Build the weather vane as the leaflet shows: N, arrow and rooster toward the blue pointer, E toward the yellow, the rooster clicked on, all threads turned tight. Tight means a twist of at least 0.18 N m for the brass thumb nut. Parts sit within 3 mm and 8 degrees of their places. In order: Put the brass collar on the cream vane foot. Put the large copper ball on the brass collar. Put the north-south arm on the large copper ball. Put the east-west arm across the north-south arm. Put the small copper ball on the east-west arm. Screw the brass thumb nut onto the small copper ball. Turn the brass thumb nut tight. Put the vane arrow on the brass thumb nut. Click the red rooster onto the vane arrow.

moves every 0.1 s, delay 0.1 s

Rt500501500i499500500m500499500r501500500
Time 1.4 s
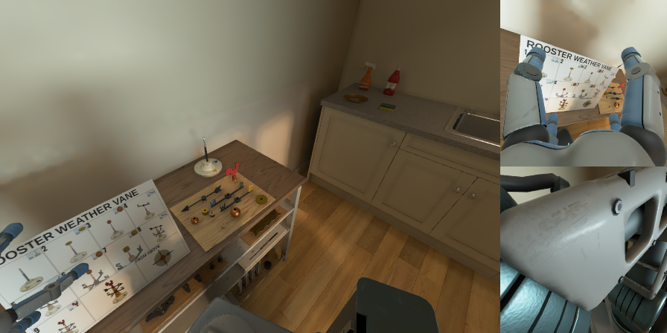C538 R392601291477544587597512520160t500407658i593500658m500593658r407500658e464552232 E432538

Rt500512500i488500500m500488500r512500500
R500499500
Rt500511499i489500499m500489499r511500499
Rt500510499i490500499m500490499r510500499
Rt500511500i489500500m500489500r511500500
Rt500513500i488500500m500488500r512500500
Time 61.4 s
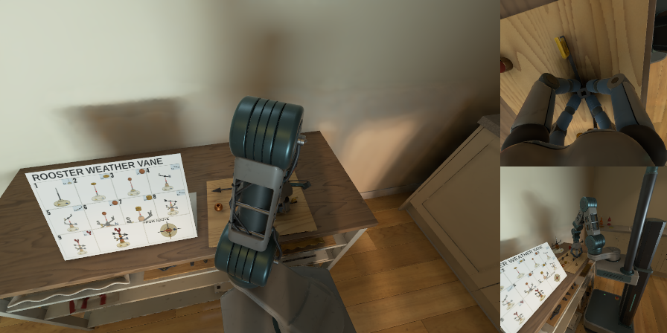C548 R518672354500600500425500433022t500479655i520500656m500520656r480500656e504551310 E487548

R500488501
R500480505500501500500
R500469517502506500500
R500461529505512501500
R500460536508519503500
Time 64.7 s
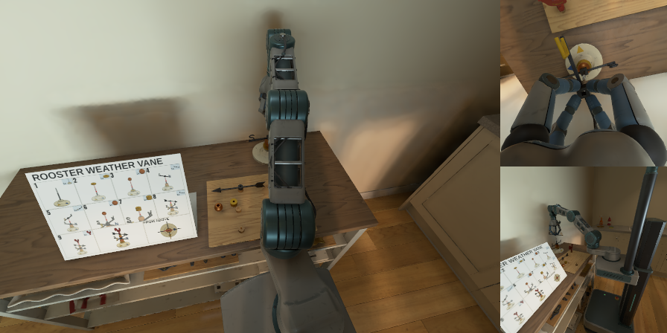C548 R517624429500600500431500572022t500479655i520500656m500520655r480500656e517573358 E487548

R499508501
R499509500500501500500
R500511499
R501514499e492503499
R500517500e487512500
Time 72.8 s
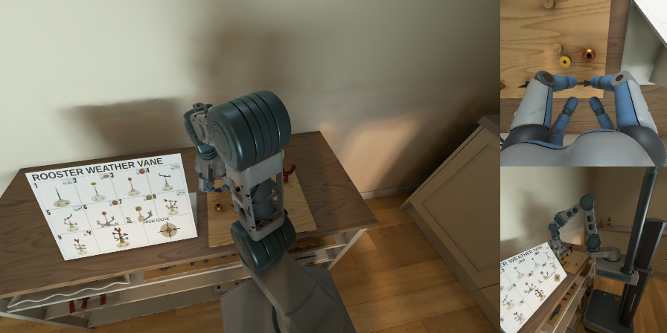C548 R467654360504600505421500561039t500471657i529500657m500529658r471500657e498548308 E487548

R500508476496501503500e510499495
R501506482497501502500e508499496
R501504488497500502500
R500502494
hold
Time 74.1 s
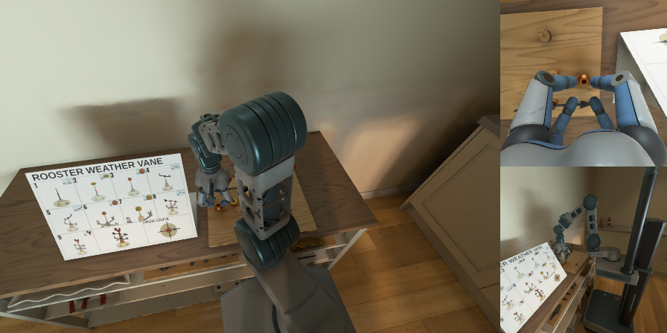C548 R467658352500600500420500561039t500471657i529500657m500529658r471500657e501548307 E487548

R500514501501491500500
R500512501501492500500
R500508500500495500500
R500504499
hold
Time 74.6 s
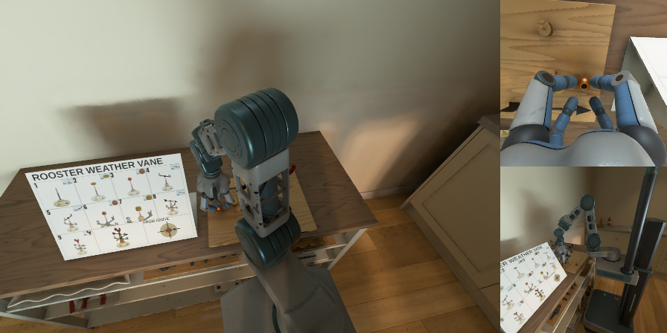C548 R467664352500600500414500552039t500471657i529500657m500529658r471500657e499548310 E487548

R501500500
hold
hold
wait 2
R499505500
R499511500
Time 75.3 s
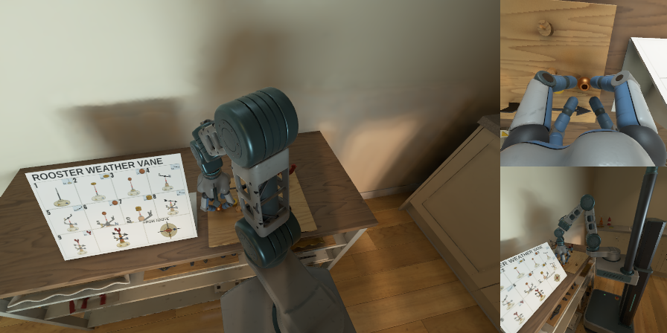C548 R467664352500600500414500552039t500471657i529500657m500529658r471500657e498549311 E487548

R499515500
R500515500
R500513499
R500510499t500505500i496500500m500495500r504500500
R500506500
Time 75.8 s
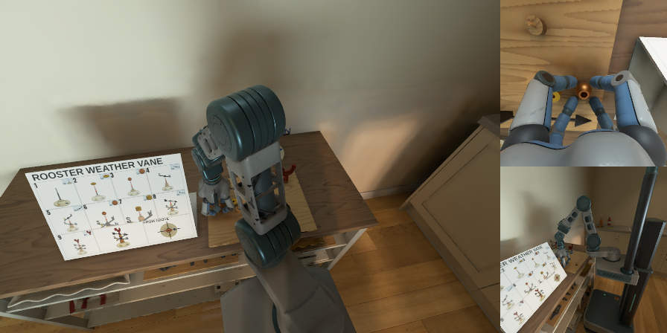C548 R467672352500600500414500552037t500472657i529500657m500528658r472500657e495550316 E487548

R500503500t500505500i496500500m500495500r504500500
Rt500505500i496500500m500495500r504500500
R500500500i496500500r504500500
Rt500501500i499500500m500498500r501500500
Rt500503498i495500498m500493497r506500498
Rt500507496i490500495m500488494r511500495
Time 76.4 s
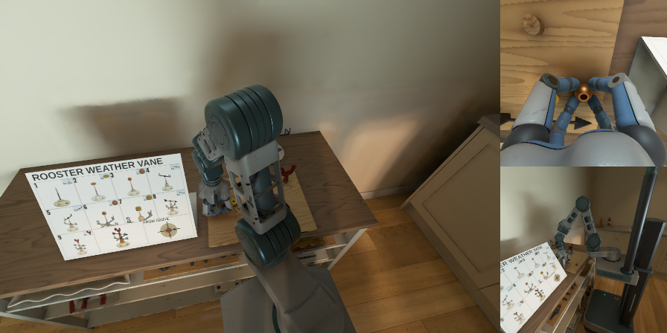C548 R467672352500600500414500552027t500477658i524500658m500523658r476500658e494550316 E487548

R500499500t500509496i487500494m500485493r513500494
R500496500m500486493
R501490501r512500494
R502484503
R509474512502499501500m500487494
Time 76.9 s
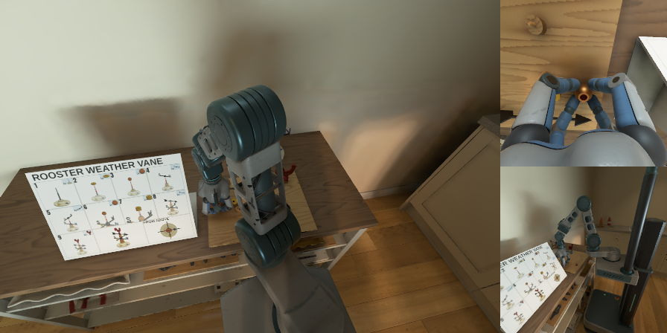C548 R467668352500600500414500552025t500478657i523500657m500522657r477500657e497549314 E487548

R516466523504498503500
R521464530507498504500
R524467533510497504500
R524470535513496504500
R525471536515496504500
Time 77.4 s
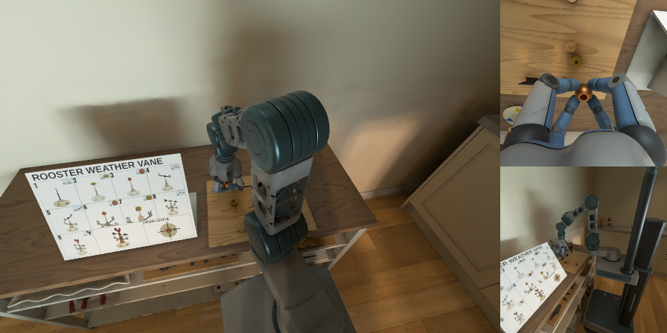C548 R478651368492599515412486546025t500478657i523500657m500522657r477500657e512547305 E487548

R526473537515495503500
R526474537514495501500
R526475538512495499500
R526476539509495498500
R526477540505495496500
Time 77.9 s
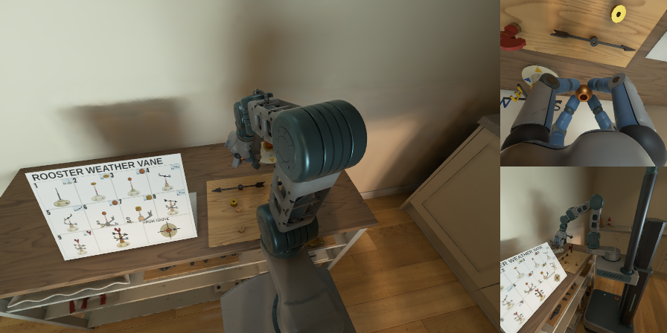C548 R491637389488593536409475533025t500478657i523500657m500522657r478500657e520547303 E487548

R527478541501496495500
R527480542494496494500
R527481542488496494500
R525485541484496494500
R523488539483497495500
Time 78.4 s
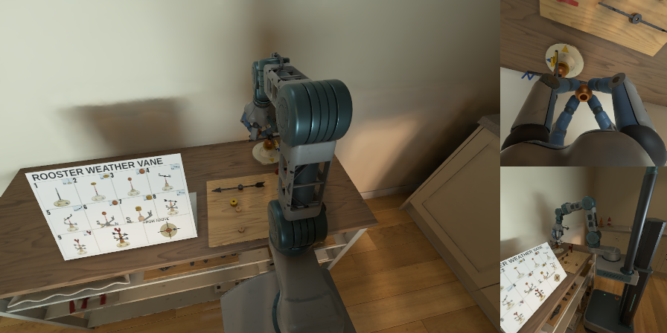C548 R505626411496598522404490527025t500478657i523500657m500522657r478500657e521550327 E487548

R521491536484498496500
R520494533488499498500
R519497529491499499500
R515500522495499499500
R509502515498500500500
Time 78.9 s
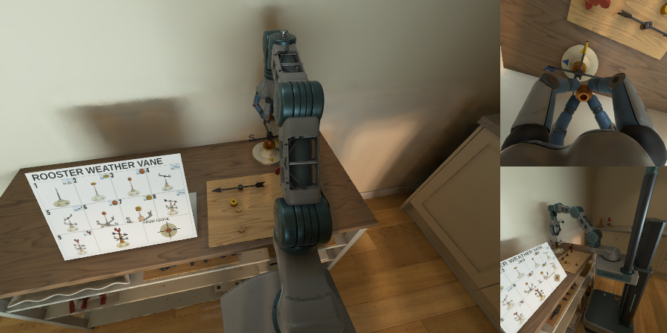C548 R515623427500600500403500526025t500478657i523500657m500522657r478500657e523568355 E487548

R504500508
R500499503500500500500
hold
hold
hold
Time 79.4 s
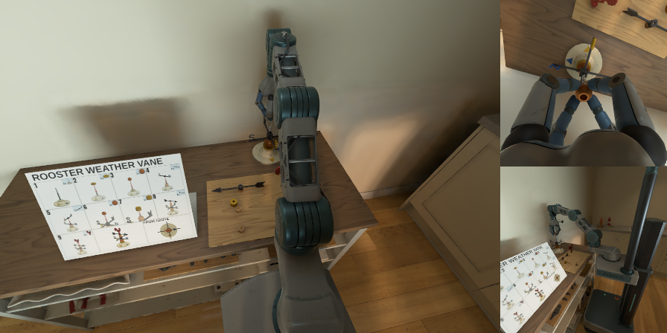C548 R516623429500600500403500526025t500478657i523500657m500522657r478500657e523571358 E487548

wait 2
R500503499
R501506499
R501508500
R500509501
R500511500
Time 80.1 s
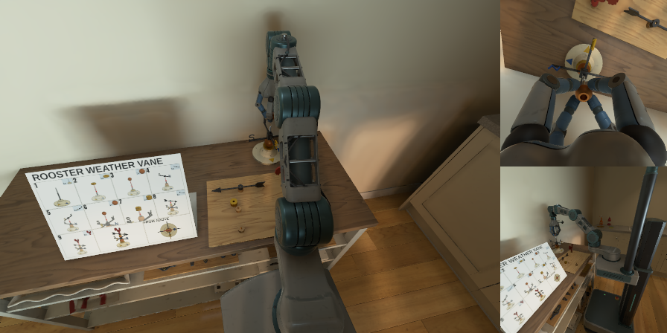C548 R517626429500600500403500526025t500478657i523500657m500522657r478500657e523570357 E487548

R500514499e505498498
R500517499e505498498
R501518500e502498499
R500519500e500499500
R499520500
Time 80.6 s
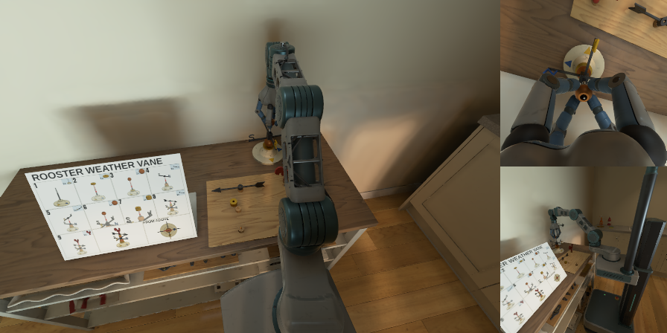C548 R517635429500600500403500526025t500478657i523500657m500522657r478500657e524570357 E487548

R501519500
R501516500
R500513500
R500510500
R500506500
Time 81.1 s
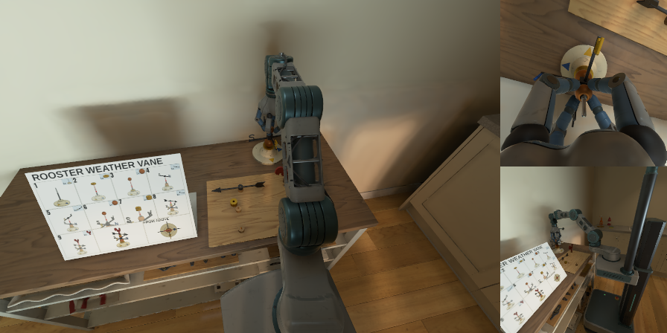C548 R517644429500600500403500526025t500478657i523500657m500522657r478500657e524570357 E487548

hold
hold
Rt500506497i491499496m500490495r509499496
R500499500t500502499i497500499m500497499r503500499
Rt500499500i501500500m500501500r499500500
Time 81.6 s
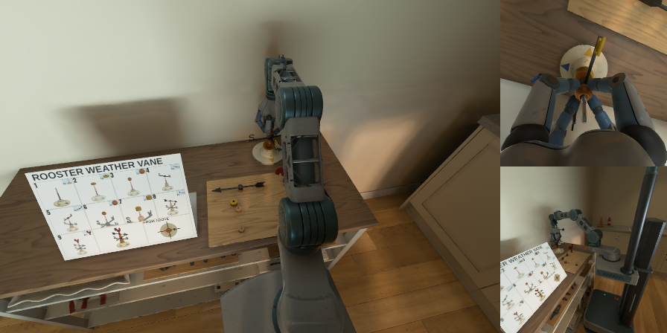C548 R517644429500600500403500526026t500477657i524500657m500522657r477500657e524570358 E487548

Rt500497500i503500500m500503500r497500500
Rt500496500i504500500m500504500r496500500
hold
Rt500497500m500504500
Rr498500500
R500497500i501500500
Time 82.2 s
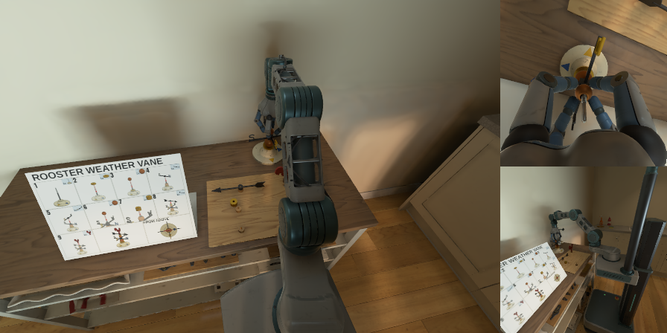C548 R517644429500600500403500526036t500472657i528500657m500527658r473500657e524570357 E487548

R500492500
R500483500
R500474499
R499461498
R498455495502500500500i499500500m500498499r501500500
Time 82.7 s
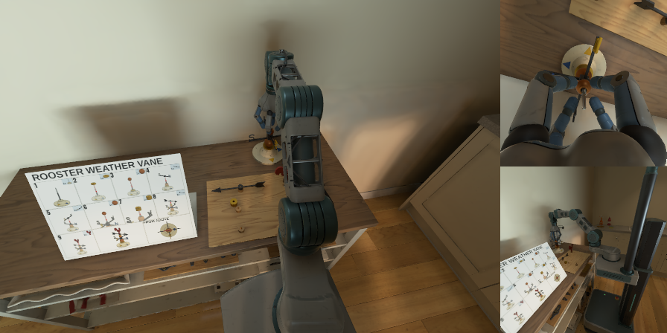C548 R516635429500600500403500526038t500472657i529500657m500529658r472500657e524569356 E487548

R493468486506500501500i500500501m500499500r500500501e506475474
R488485476510499502500m500500501e513464456
R487494471513499502500m500501500e515465447
R485499468517499502500e519469441
R483505465521499503500e525474435
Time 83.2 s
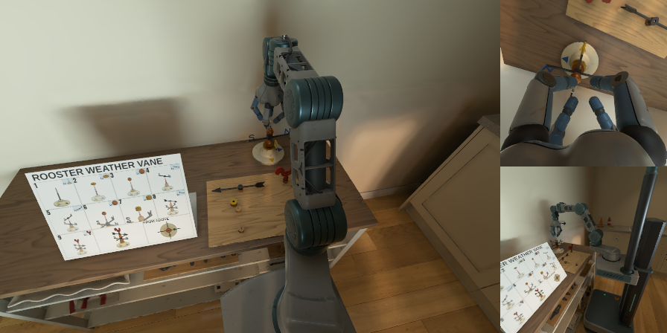C548 R511624419498598517403493525038t500472657i529500658m500528658r471500658e530553334 E487548

R483510460522499504500i500500499r500500499e529480435
R481515456519498505500
R478519454512497504500
R477522455502496502500
R477523456493496501500
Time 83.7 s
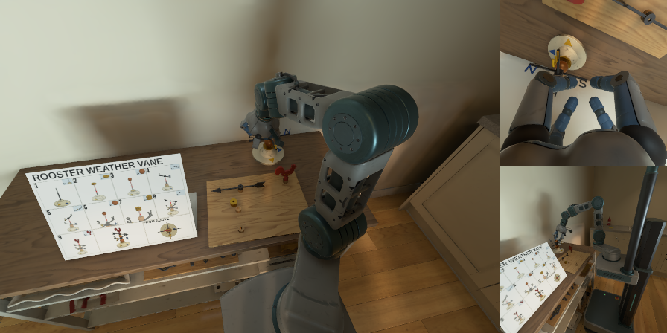C548 R501631398490587547404479517038t500472657i529500657m500529657r472500657e541547308 E487548

R477524458486497499500
R477526459482497497500
R477528460478497495500
R478530462477497494500
R479532463480498493500
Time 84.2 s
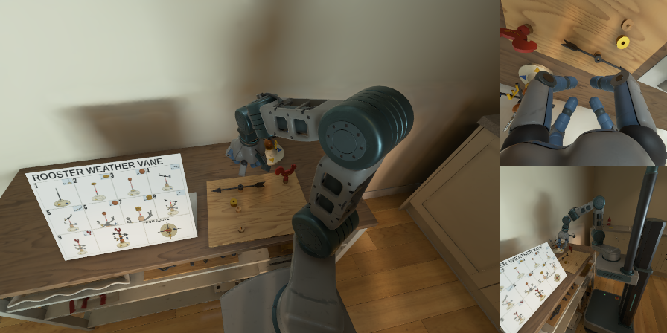C548 R489644374492598520402489516038t500472657i529500657m500529657r471500657e533548313 E487548

R481535465484498494500
R484536470490499497500
R488535477495500499500
R492527486
R497518493499500500500
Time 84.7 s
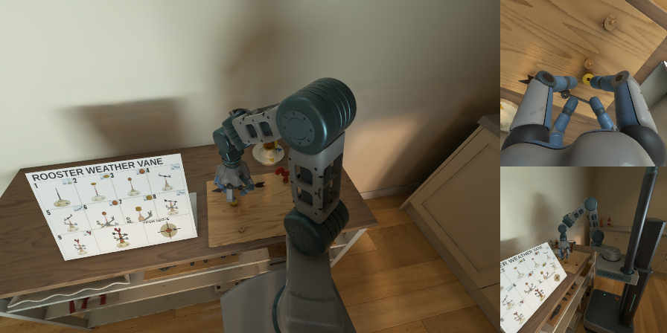C548 R481663358500600500401500516038t500472657i529500657m500529657r471500657e520550321 E487548

R500508498
hold
hold
hold
hold
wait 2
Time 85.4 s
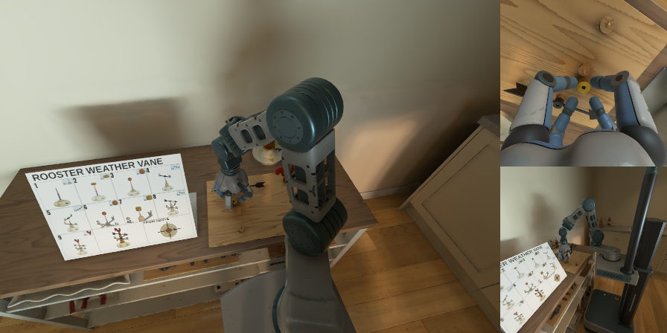C548 R481666357500600500401500516038t500472657i529500657m500529657r471500657e519551322 E487548

R500505500500499500500
R500511501
R500514501
R500514500t500505500i495500500m500495500r505500500
R500510499t500502500i499500500m500499500r501500500
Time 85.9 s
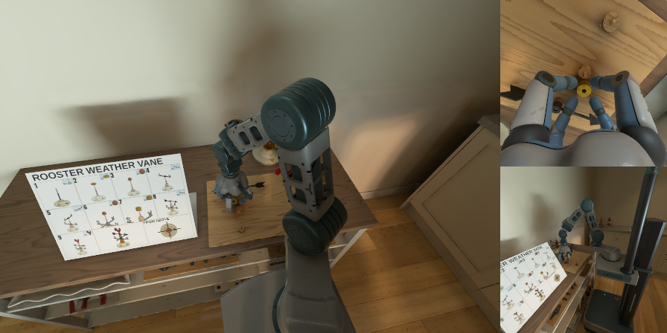C548 R481671357500600500401500515036t500473657i528500657m500528657r472500657e516552325 E487548

R500505500t500505498i491500497m500491497r509500497
Rt500504500i496500500m500496500r504500500
Rt500503501i497500501
Ri499500502m500499502r501500502
Rt500504501i497500501m500497501r503500501
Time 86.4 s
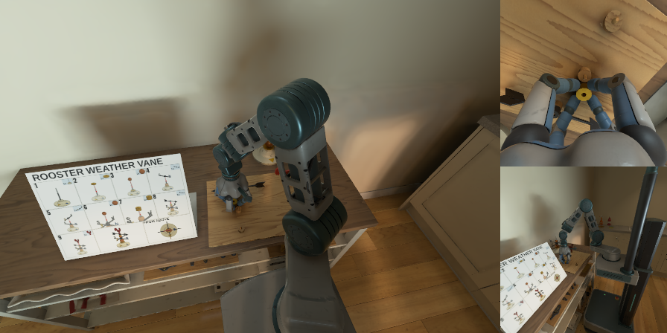C548 R481673357500600500401500515026t500478657i523500657m500523657r478500657e515553325 E487548

Ri495500500m500496500r504500500
Rt500503499i495500498m500495498r505500498
Rt500507496i488500494m500488494r511500494
Rt500510493i483500490m500482490r517500490
Rt500511494i482500491
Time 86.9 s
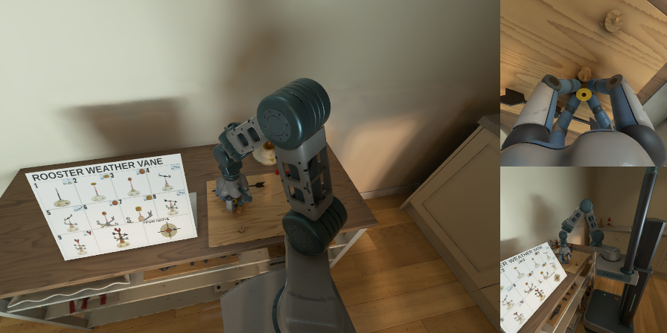C548 R481673357500600500401500515021t500480657i520500657m500520657r480500657e515553325 E487548

Rt500512494i480500489m500480489r519500490
Rt500512494m500480489r519500490
Ri479500489
R500498500
R500497500
R500493500
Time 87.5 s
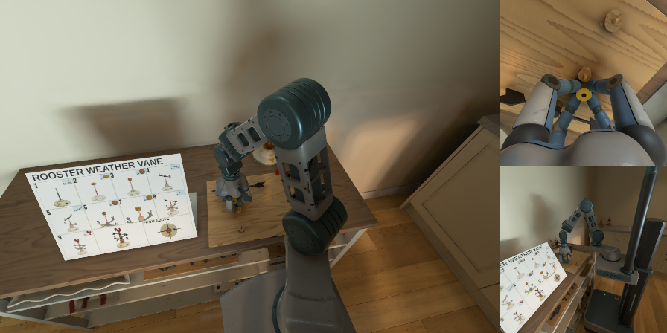C548 R481672357500600500401500515020t500481656i520500657m500520657r481500656e516552325 E487548

R500487501
R504477508501498500500
R510467519504495501500
R516462528508490502500
R519463533512485503500
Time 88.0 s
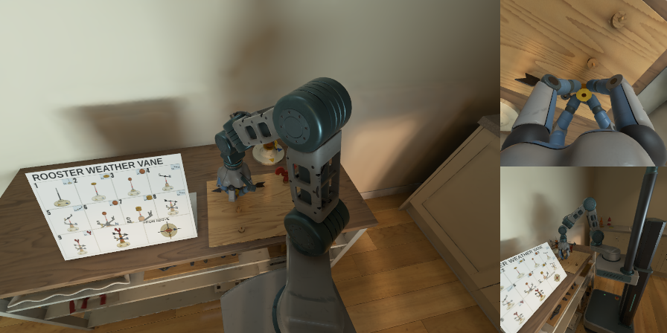C548 R484659365497600506400497507020t500481656i520500657m500520657r481500656e525549319 E487548

R520465535515480502500
R520467536518477500500
R520469537518475497500
R520471538516474494500
R520472540513473491500
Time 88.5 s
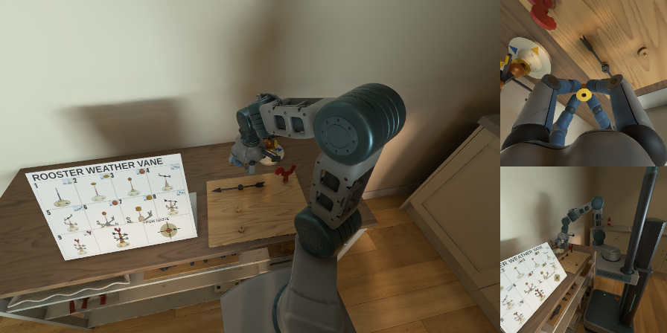C548 R495641385490594532407503464020t500481656i520500657m500520657r481500656e538548312 E487548

R521473541510473489500
R522474542504474488500
R522475544496475487500
R521478544489478488500
R518483541484482491500
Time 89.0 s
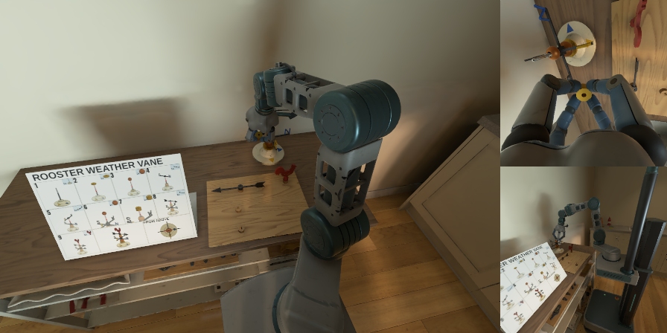C548 R506628408494596528436518426020t500481656i520500657m500520657r481500656e536551324 E487548

R518486538482485493500
R517491537484489495500
R516495536487492497500
R514499529491495498500
R510503520496497499500
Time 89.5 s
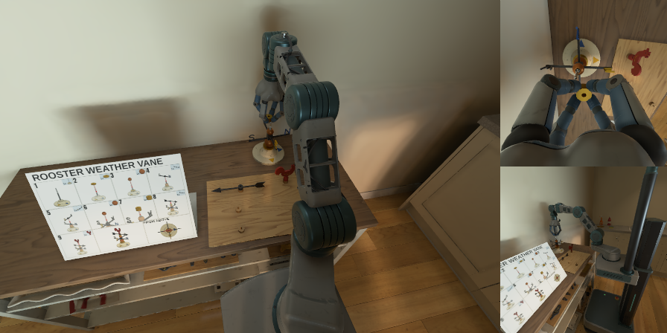C548 R515623426500600501453500412020t500481656i520500657m500520657r481500656e528569355 E487548

R505504511
hold
Ri479500488m500479488
hold
hold
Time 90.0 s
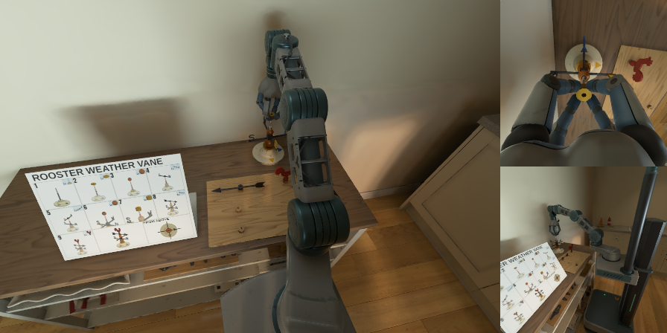C548 R516624429500600500454500411020t500481656i520500657m500520657r481500656e528573359 E487548

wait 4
R500501500
R500504501
R500507500499500501500
R501508500
R500509500500500500500e504504501
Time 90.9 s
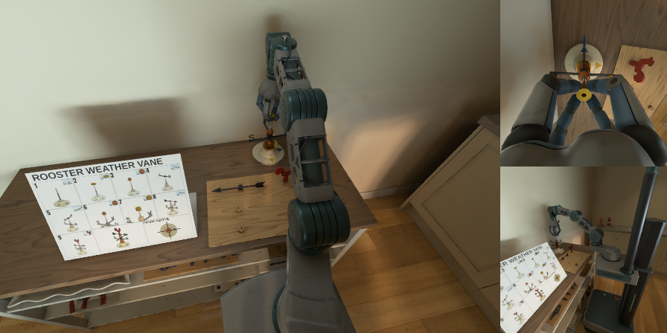C548 R516627429500600499454499411020t500481656i520500657m500520657r481500656e527573359 E487548

R500511500e510507500
R500513500
R500513500
R499513500
R500513500
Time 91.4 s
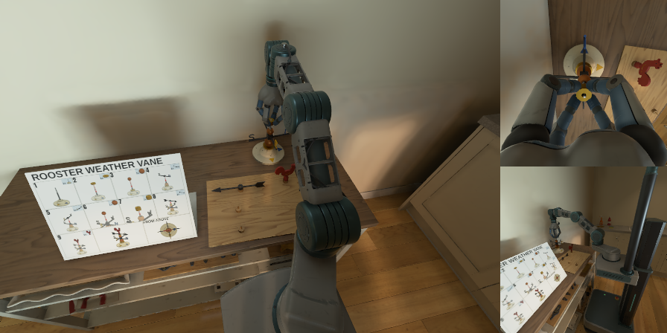C548 R516633429500600499454500411020t500481656i520500657m500520657r481500656e530575359 E487548

R500511500
R500509500
R500504500
R500501500
Re505528504
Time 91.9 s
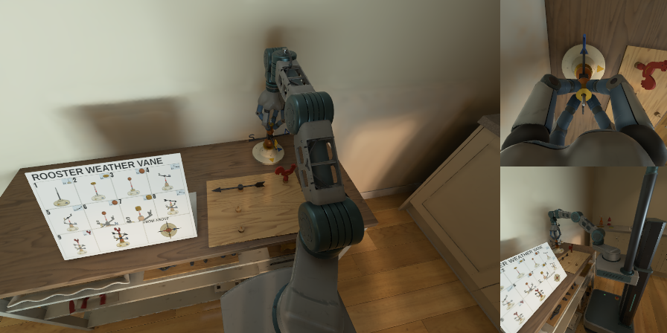C548 R516637429500600500454500411020t500481656i520500657m500520657r481500656e531575359 E487548

Re504528504
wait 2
R500501501500522500500
R500501501500544500500
R500501501500555500500
R500501501500558500500
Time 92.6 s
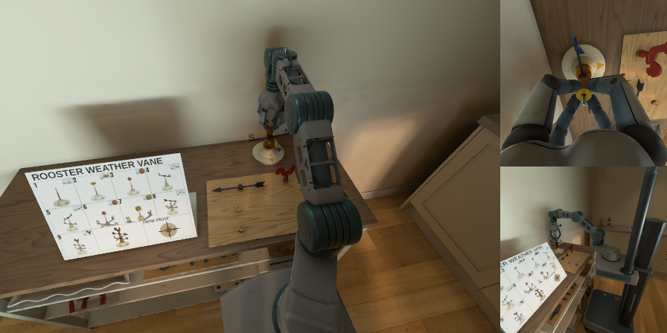C548 R516637429500600499422499437020t500481656i520500657m500520657r481500656e531574359 E487548

R499501501500559500500
R499501501500559500500
R499501501500559499500
R499501501499559499500
R500501501500559500500
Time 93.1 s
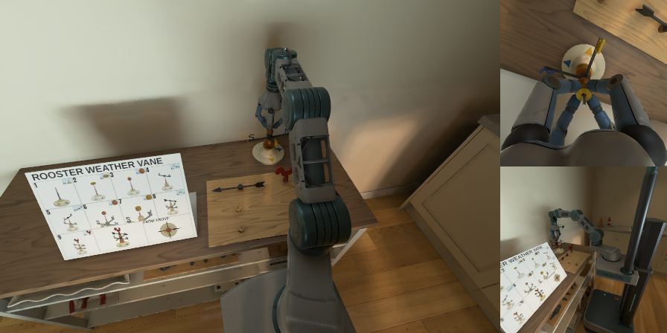C548 R516637429500600500408500539020t500480656i520500657m500520656r481500656e527571358 E487548

R500501501500559500500
R499501501500559500500
R499501501499559500500
R499501501500559500500
R499501501500559499500
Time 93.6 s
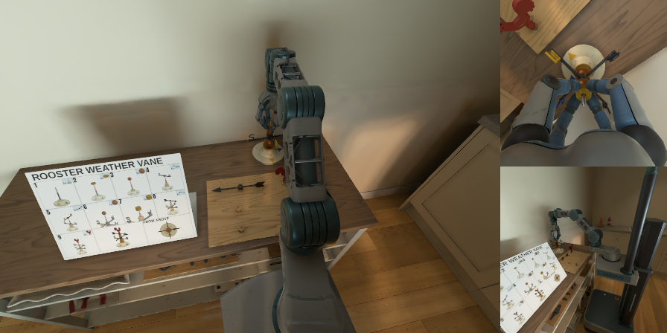C548 R516637429499600499492501600020t500480656i520500657m500519656r481500656e524570357 E487548

R500501501500559500500
R500501501500559500500
R500501501500558500500
R499501501500558500500
R499501501500559500500
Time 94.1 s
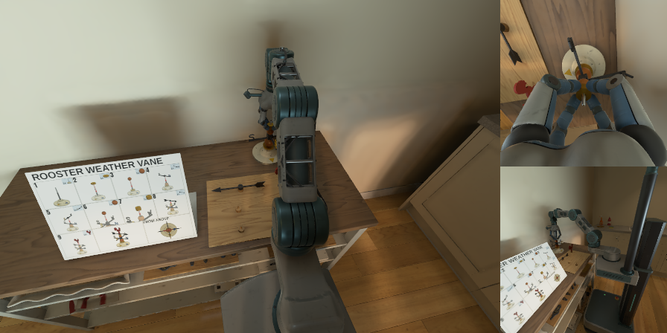C548 R516637429500600500584500554020t500481656i520500657m500520656r481500656e521570357 E487548

R500501501500559500500
R500501501500558500500
R500501501500558500500t500508497i484500492m500484492r515500493
R500501501499559500500t500503499i494500498m500495498r505500498
R500501501499559500500t500499500i501500500m500501500r499500500
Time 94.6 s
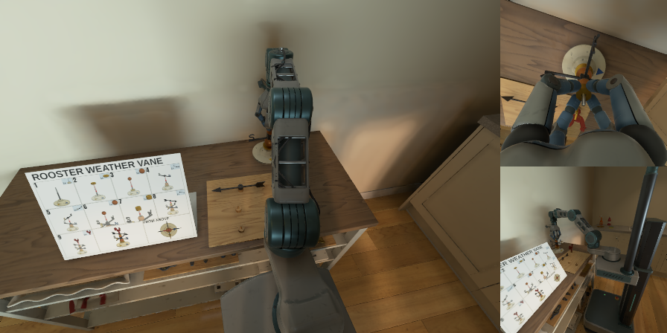C548 R516637429499600500587500450020t500480657i520500657m500520656r480500657e519571357 E487548

R500501501500556499500t500497500i503500500m500503500r497500500
R500502501500550499500t500496500i504500500m500504500r496500500
R500501500500531500500
R500500500500512500500
hold
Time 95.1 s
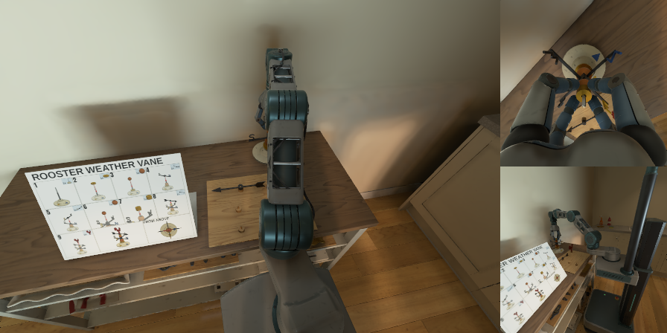C548 R516637429500600500524500403030t500476657i524500657m500525657r476500657e517572357 E487548

Rt500498500i502500500m500501500r499500500
R500500500500495500500i502500500m500502500r498500500
R500500500500477500500i502500500
R500500500500458500500t500499500
R500500500500446500500
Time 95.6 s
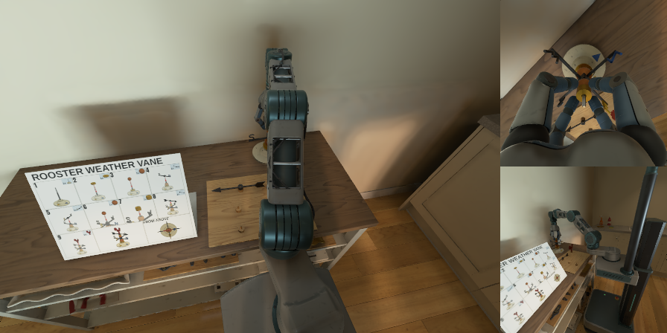C548 R516637429500600499553500415034t500474657i526500657m500527657r474500657e517572357 E487548

R500500500500442501500t500499501
R500500500500441501500
R501500500500441501500i501500500
R500500500501440500500
R500500500501440500500r499500501
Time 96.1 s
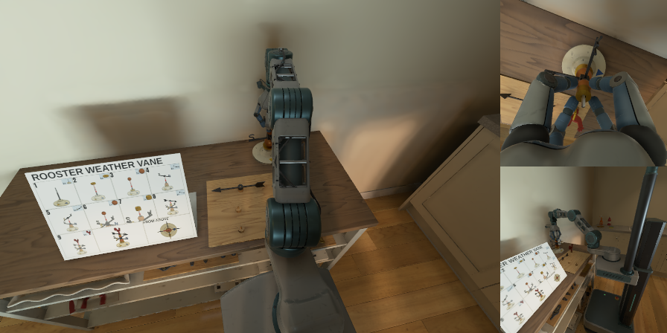C548 R516637429500600499600500497035t500473658i527500657m500527657r474500657e520571357 E487548

R500500499500441500500
R501500500500441500500
R500500500500441501500
R500499500500441501500
R500500500500441500500
